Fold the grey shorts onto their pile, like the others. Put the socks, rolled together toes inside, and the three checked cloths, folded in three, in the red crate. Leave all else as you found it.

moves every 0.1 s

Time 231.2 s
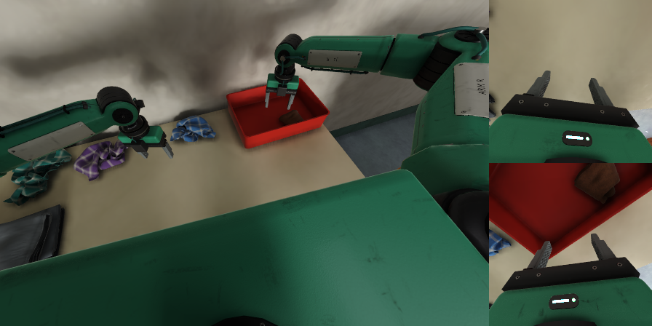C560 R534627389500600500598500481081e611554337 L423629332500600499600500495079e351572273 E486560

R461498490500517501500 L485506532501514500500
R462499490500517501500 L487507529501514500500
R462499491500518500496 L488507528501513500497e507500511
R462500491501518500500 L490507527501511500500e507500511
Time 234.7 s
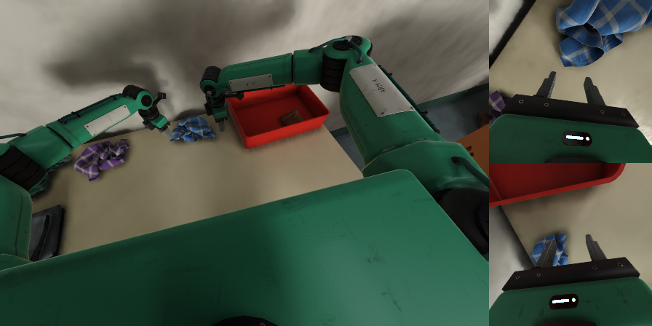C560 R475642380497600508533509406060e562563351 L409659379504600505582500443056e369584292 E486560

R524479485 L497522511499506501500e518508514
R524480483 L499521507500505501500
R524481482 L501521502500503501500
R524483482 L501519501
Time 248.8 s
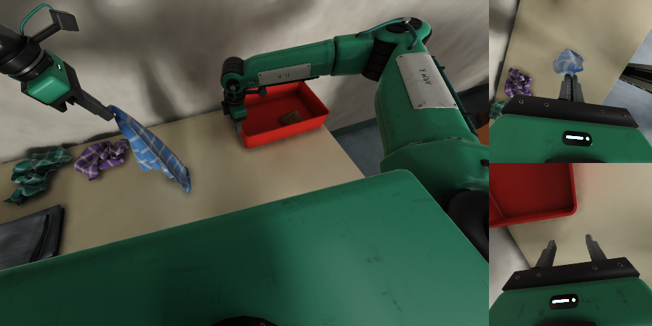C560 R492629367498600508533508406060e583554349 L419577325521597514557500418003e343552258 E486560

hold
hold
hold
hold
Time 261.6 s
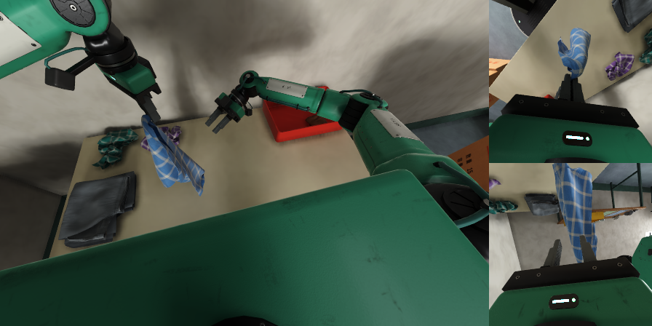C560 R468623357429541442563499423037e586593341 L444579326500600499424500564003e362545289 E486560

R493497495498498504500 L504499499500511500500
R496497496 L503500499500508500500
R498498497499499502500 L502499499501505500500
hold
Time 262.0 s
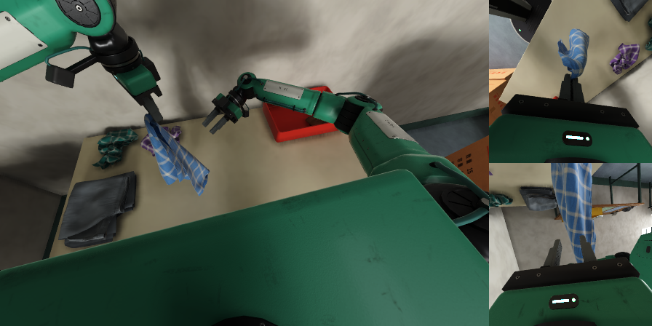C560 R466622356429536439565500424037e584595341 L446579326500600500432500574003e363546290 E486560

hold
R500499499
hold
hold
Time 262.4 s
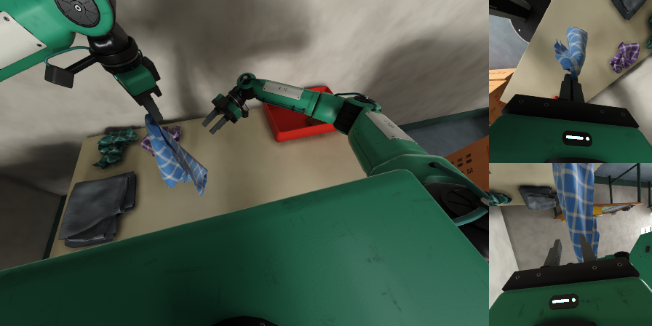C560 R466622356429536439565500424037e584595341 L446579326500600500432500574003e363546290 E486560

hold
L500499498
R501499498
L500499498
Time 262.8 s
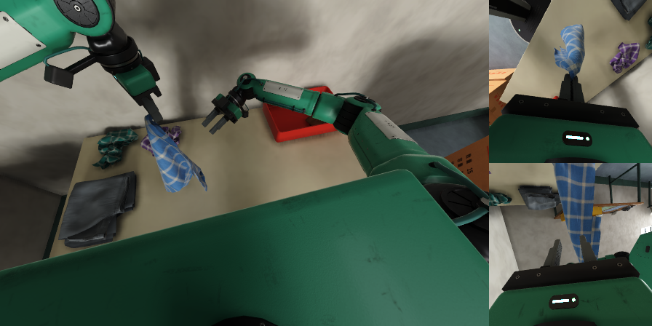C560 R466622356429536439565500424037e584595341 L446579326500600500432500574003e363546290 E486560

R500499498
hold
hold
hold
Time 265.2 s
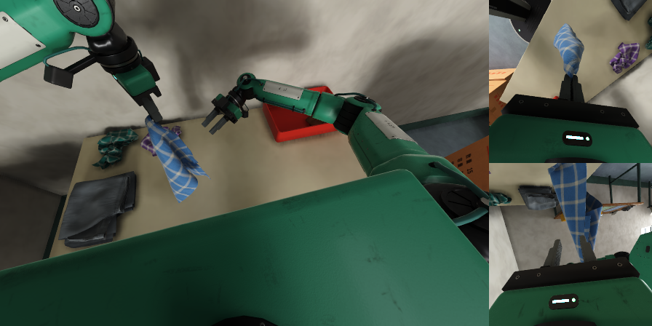C560 R466622355429536439565500424037e584595341 L446579326500600500432500574003e363546290 E486560

hold
hold
hold
hold
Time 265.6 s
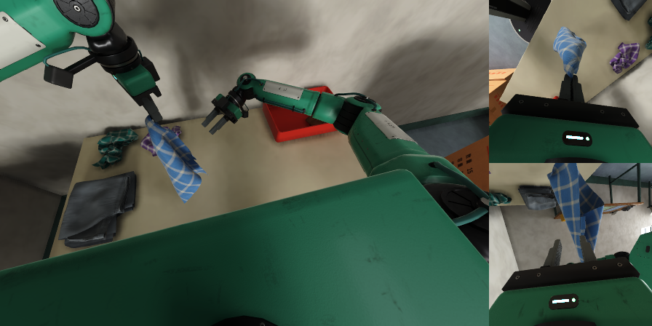C560 R466622355429536439565500424037e584595341 L446579326500600500432500574003e363546290 E486560

hold
hold
hold
hold
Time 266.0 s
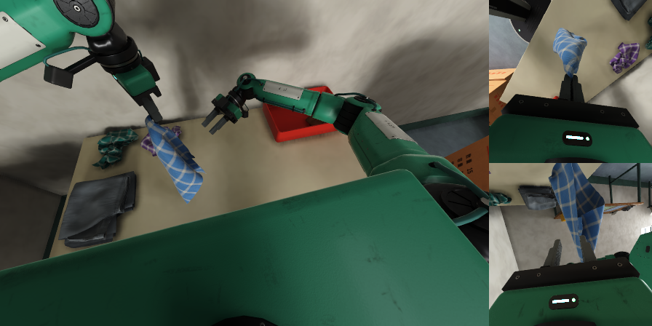C560 R466622355429536439565500424037e584595341 L446579326500600500432500574003e363546290 E486560

hold
hold
hold
hold
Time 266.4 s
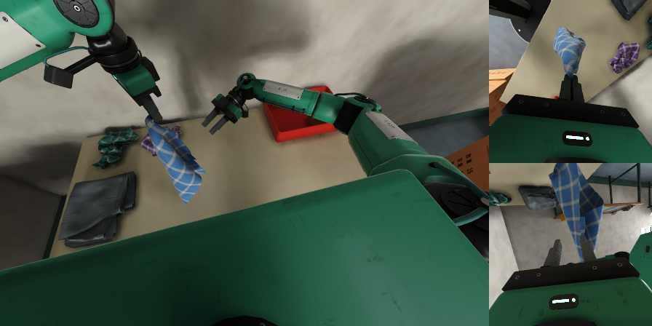C560 R466622355429536439565500424037e584595341 L446579326500600500432500574003e363546290 E486560

hold
hold
hold
hold
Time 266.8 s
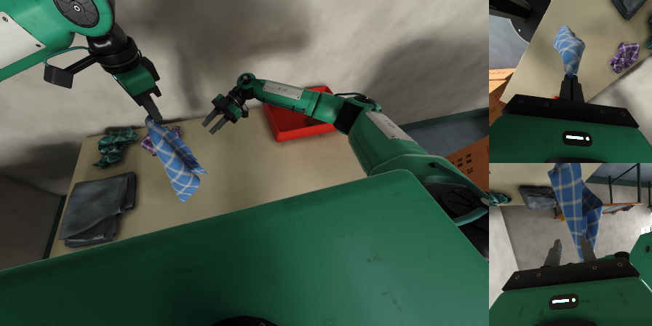C560 R466622355429536439565500424037e584595341 L446579326500600500432500574003e363546290 E486560

hold
hold
hold
hold
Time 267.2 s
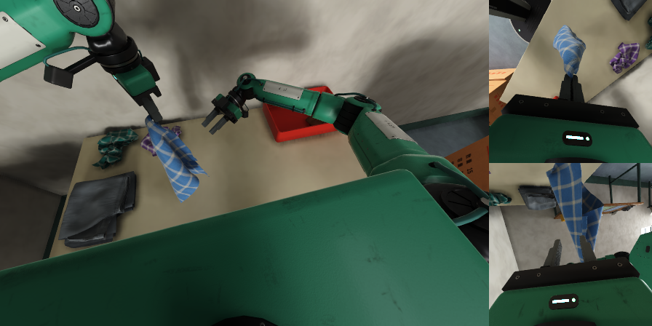C560 R466622355429536439565500424037e584595341 L446579326500600500432500574003e363546290 E486560

hold
hold
hold
hold
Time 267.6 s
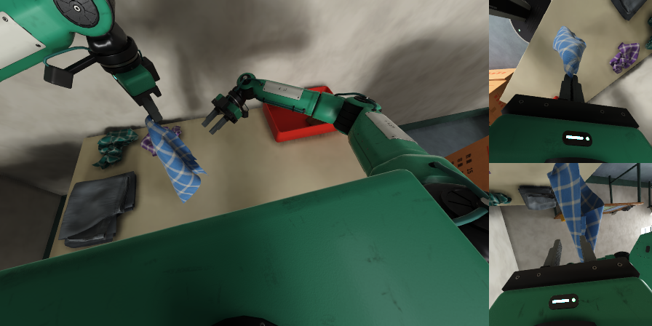C560 R466622355429536439565500424037e584595341 L446579326500600500432500574003e363546290 E486560

hold
hold
hold
hold
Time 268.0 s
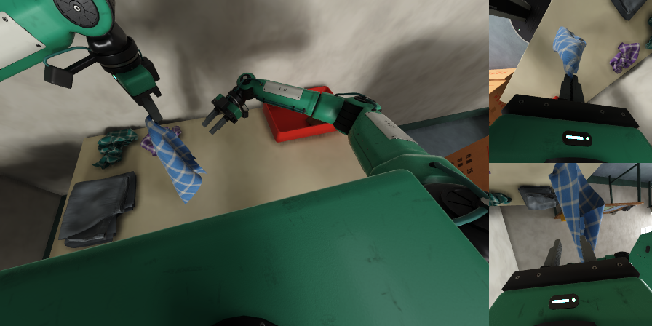C560 R466622355429536439565500424037e584595341 L446579326500600500432500574003e363546290 E486560

hold
hold
hold
hold
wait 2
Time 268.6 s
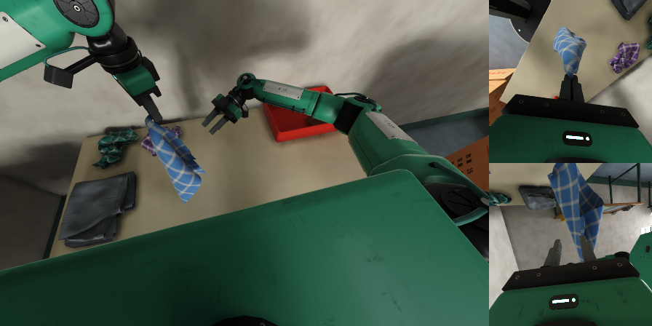C560 R466622355429536439565500424037e584595341 L446579326500600500432500574003e363546290 E486560

hold
hold
hold
hold
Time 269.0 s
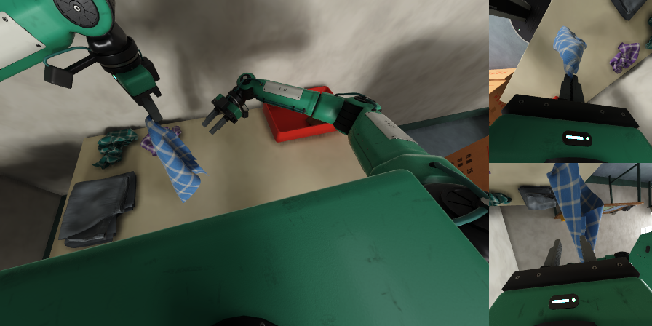C560 R466622355429536439565500424037e584595341 L446579326500600500432500574003e363546290 E486560

hold
hold
hold
hold
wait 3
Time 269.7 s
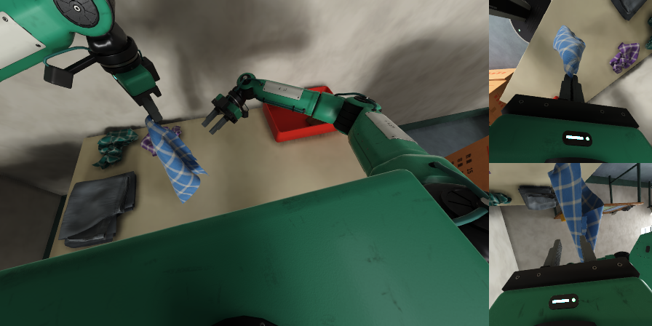C560 R466622355429536439565500424037e584595341 L446579326500600500432500574003e363546290 E486560

hold
hold
hold
hold
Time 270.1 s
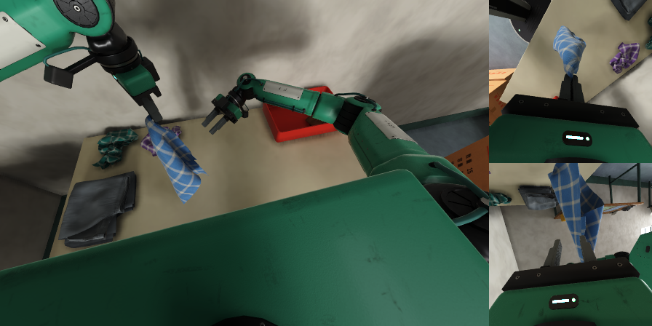C560 R466622355429536439565500424037e584595341 L446579326500600500432500574003e363546290 E486560

hold
hold
hold
hold
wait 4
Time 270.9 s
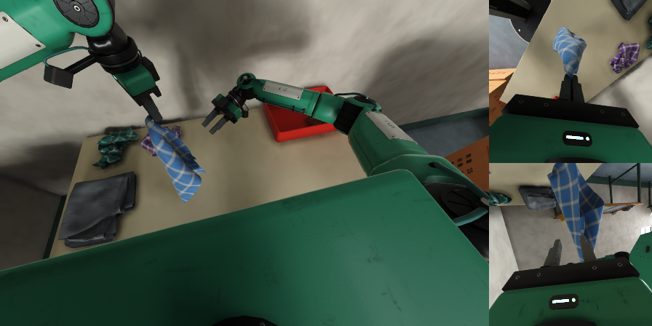C560 R466622355429536439565500424037e584595341 L446579326500600500432500574003e363546290 E486560

hold
hold
hold
hold
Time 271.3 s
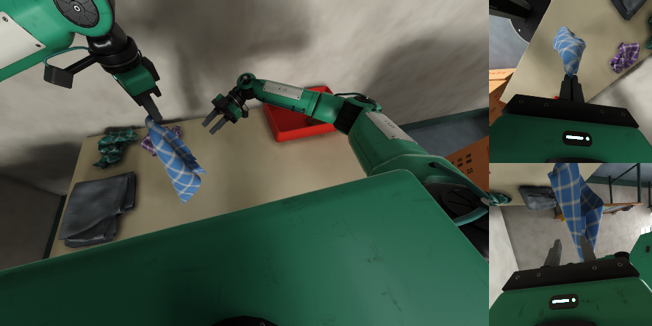C560 R466622355429536439565500424037e584595341 L446579326500600500432500574003e363546290 E486560

hold
hold
hold
R503499496500502500500
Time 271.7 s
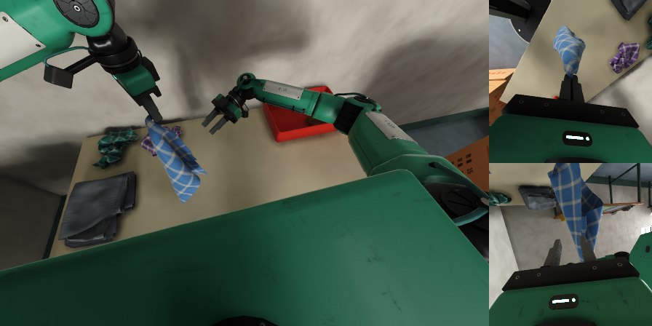C560 R466622355429536439565500424037e584595340 L446579326500600500432500574003e363546290 E486560

R506500493500504500497
R510502489500508501500
R513503484499512501500
R514504480499515502500
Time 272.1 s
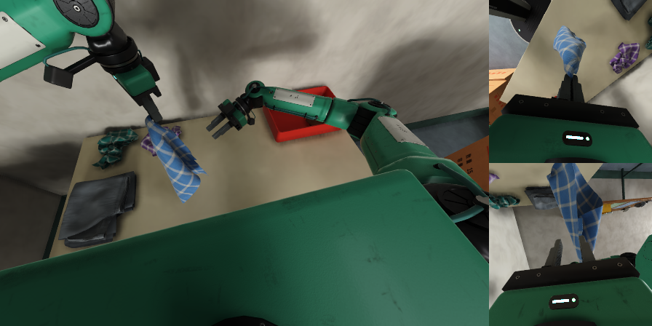C560 R470623350421535450553500416034e594597336 L446579326500600500432500574003e363546290 E486560

R512504478499517502500
R509505478499518502500
R506506478499517502500 L499500499
R503506478499516502500 L499500499
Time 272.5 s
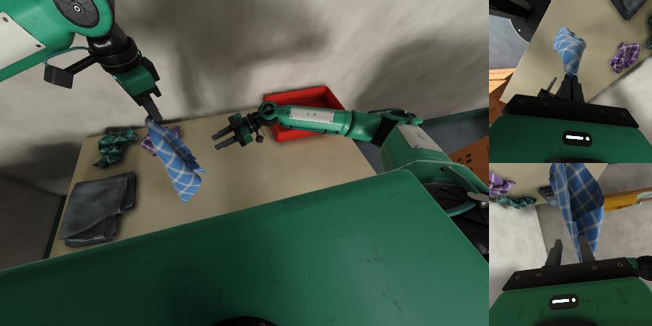C560 R473626342411532469533500406034e609598328 L445579326500600500432500574003e363546290 E486560

R500506479499515501500
R493506478500514500500
R486506477500512500500
R485504481500509501500
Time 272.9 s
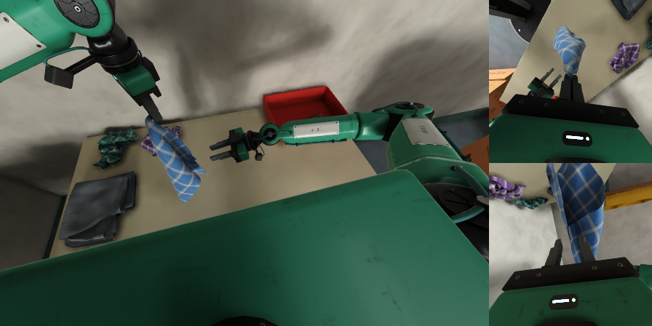C560 R469630332406531490511500401034e611592329 L445579326500600500432500574003e363546290 E486560

R486502485500506501500
R488501487500504500500
R491502490500504499500
R493503491500504499500
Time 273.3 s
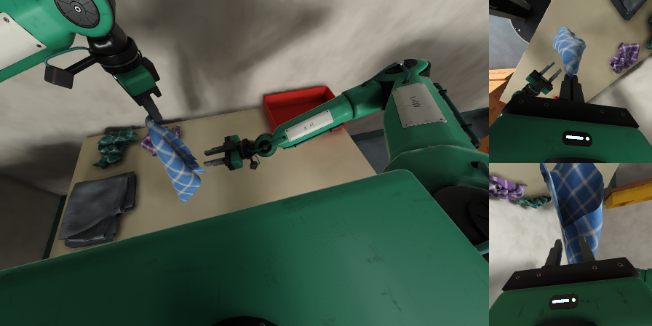C560 R465631328405531497503500400034e599571342 L445579326500600500432500574003e363546290 E486560

R494502492500503499500
R497501495500502500500
R500500498
hold
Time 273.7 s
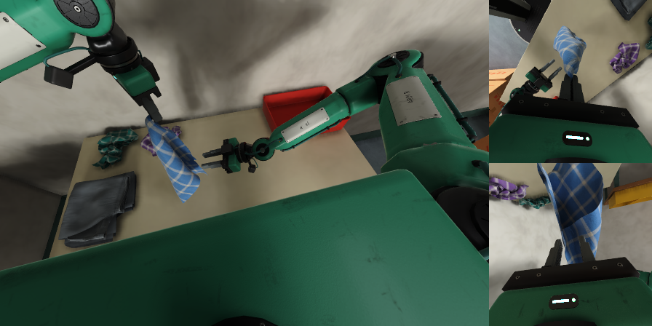C560 R463631327405531499501500400034e594568345 L445579326500600500432500574003e363546290 E486560

hold
hold
hold
hold
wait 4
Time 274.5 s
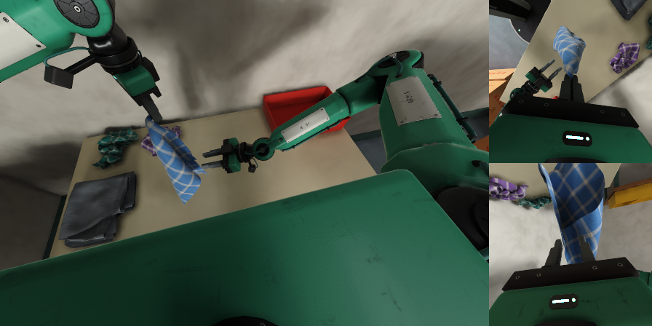C560 R463631327405531499501500400034e594568345 L445579326500600500432500574003e363546290 E486560

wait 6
R498500499
R495501499
R491503499
R487505499
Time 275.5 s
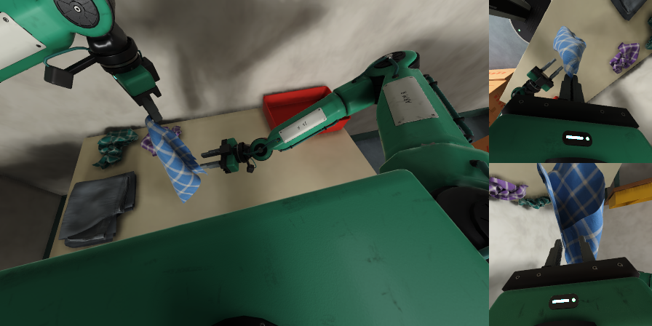C560 R461632327405531499501500400034e591569346 L445579326500600500432500574003e363546290 E486560

R485506499
R485506499
R486505500
R487505500
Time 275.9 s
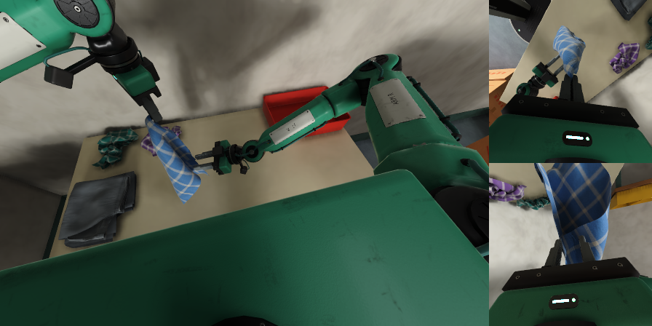C560 R455635328405531499501500400034e585571347 L445579326500600500432500574003e363546290 E486560

R490504499
R494502499
R497500499
hold
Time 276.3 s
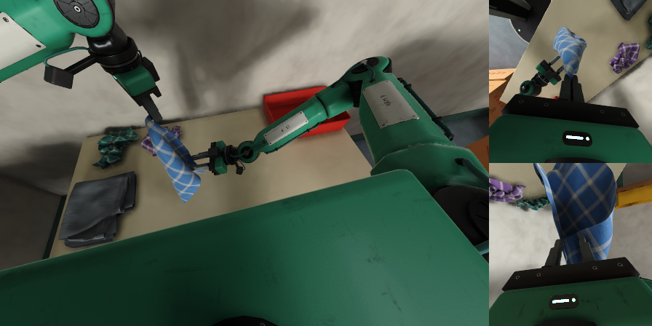C560 R452637328405531499501500400034e581573348 L445579326500600500432500574003e363546290 E486560

hold
R501499499
hold
hold
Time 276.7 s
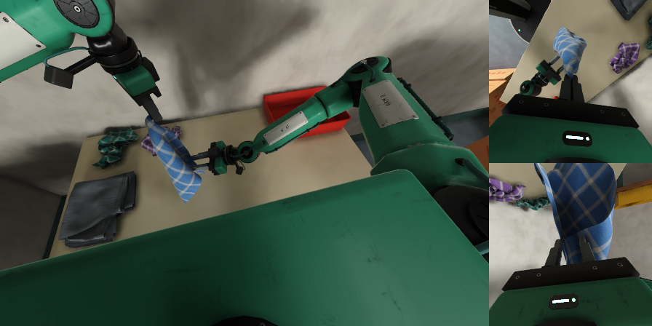C560 R452637328405531499501500400034e581573348 L445579326500600500432500574003e363546290 E486560

hold
R500499501500500500489
R500499503500500500477
R500499504
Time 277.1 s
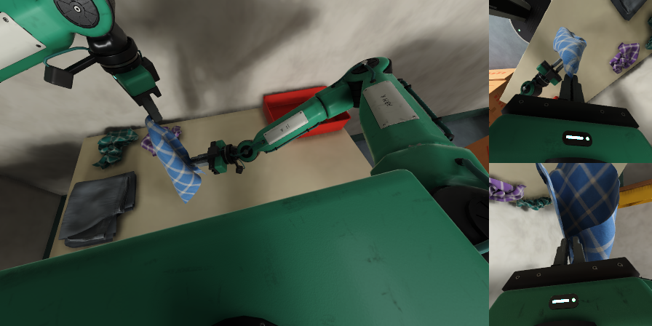C560 R451637329405531499501500400011e582573348 L445579326500600500432500574003e363546290 E486560

R500499503500500500489
R500499503
R500499504
hold
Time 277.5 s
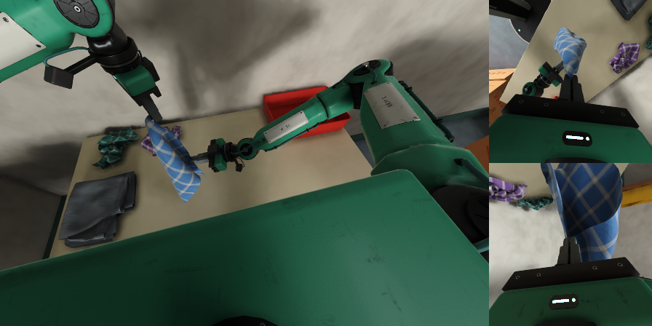C560 R451636331405531499501500400002e583574347 L445579326500600500432500574003e363546290 E486560

hold
hold
hold
hold
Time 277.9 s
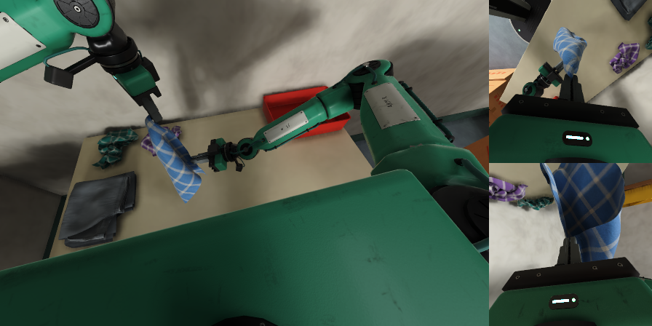C560 R451637331405531499501500400002e583574347 L445579326500600500432500574003e363546290 E486560

hold
hold
hold
hold
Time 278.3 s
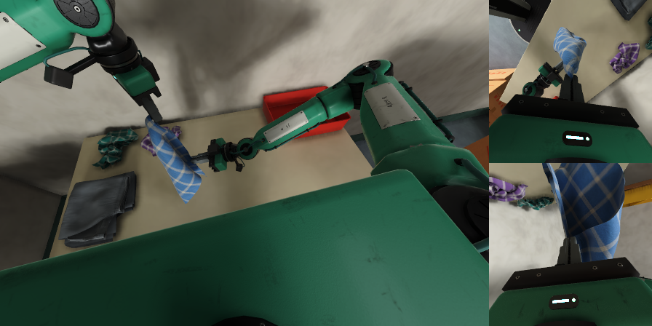C560 R451637331405531499501500400002e583574347 L445579326500600500432500574003e363546290 E486560

hold
hold
hold
R503498499500500499500 L500499499500499500500
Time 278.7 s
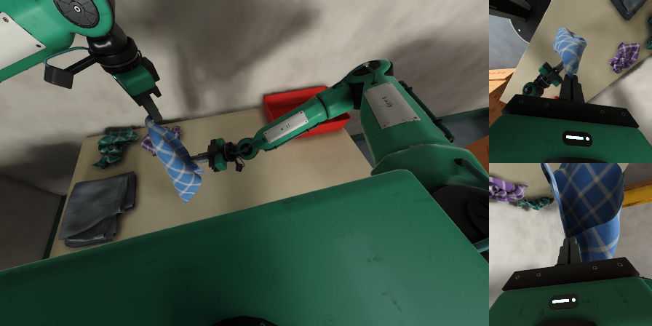C560 R451636331405531499501500400002e583574347 L445579326500600500432500574003e363546290 E486560

R506497500500499499500e503494500 L500499500500497500500
R510495502501498498500e510492499 L498499500500494500500
R514493504501498497500 L497499501500491500500
R518491506501497496500 L497499502500489500500
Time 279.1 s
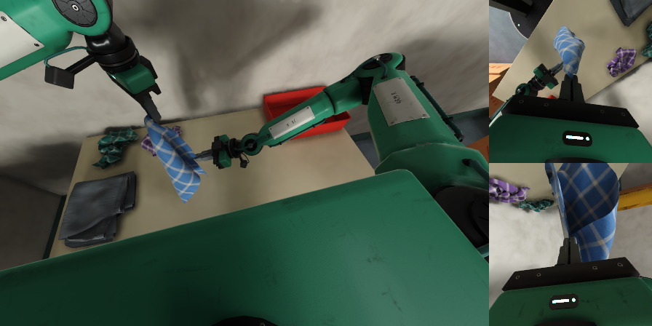C560 R456634333406535497503500400002e586570347 L444579327500600500425500566003e363546289 E486560

R521490506500497495500 L497499503500488500500
R521489507500497495500 L496499503500487500500
R519490506501497495500 L496499504500487500500
R517489506501496495500 L497499504500487501500
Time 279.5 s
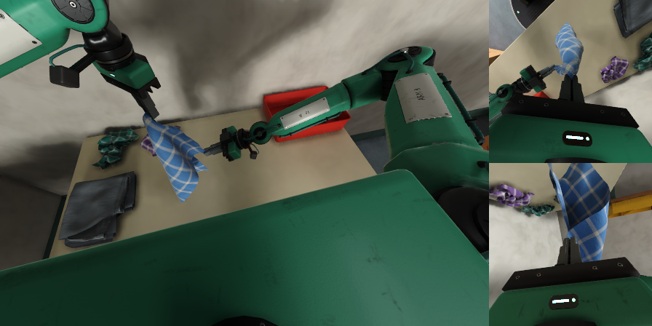C560 R465630336409542493508500400002e596565344 L442579329500600500414500550003e362546289 E486560

R516489506500496495500 L497499504500487501500
R516490507501497495500 L498500505500488500500e502497501
R514490507501497495500 L499500505499488500500e501497501
R513490508501497495500 L498500505499487500500
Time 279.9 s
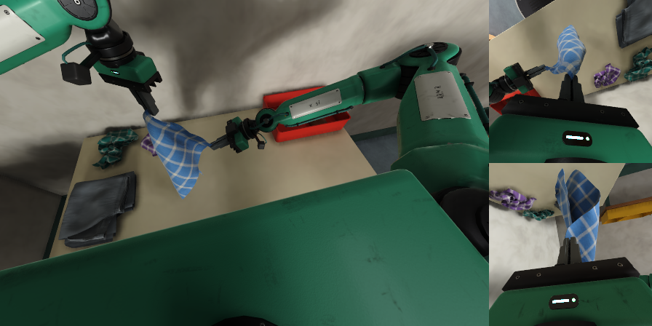C560 R472626339413549489513500401002e603562341 L441580332500600499406500533003e362545289 E486560

R513490509501497495500 L498500506499487500500
R513490508501497494500 L498501506499487500500
R513490509502497494500e508492496 L498502506500487501500
R512490509502497494500e507495497 L498502506500487501500
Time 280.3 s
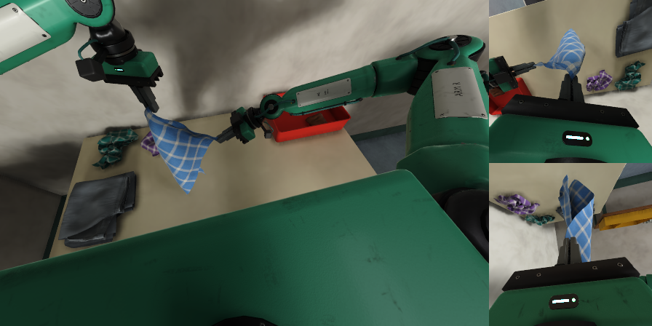C560 R477622344418556486517501402002e607557339 L441580335500600498401500514003e363545289 E486560

R511490509501497495500e505494497 L499502506499487500500e501500502
R511489510501498495500e503491498 L498502507499487500500e503499503
R510490510501498494500e501491499 L498503507499488500500
R509489509501497494500 L498502507499488500500
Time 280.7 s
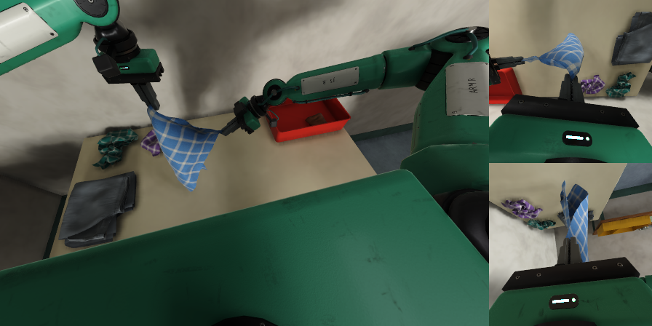C560 R482618348424563484521500402002e609554337 L440582339501600496400500495003e363545290 E486560

R508488509502497495500 L498502507499487500500
R507488509502497495500 L498502507500487500500
R506487509501497494500 L498502507500487500500
R505486509501498494500 L498502506499487500500
